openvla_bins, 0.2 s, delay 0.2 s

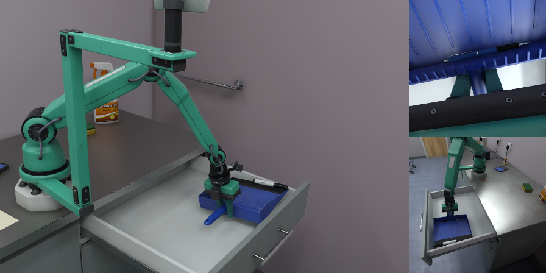R 72 252 1298, 17 90 41, 80 12 -59, 22. Camera 758, 5 -93 -38

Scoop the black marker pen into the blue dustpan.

124 122 119 134 151 133 0
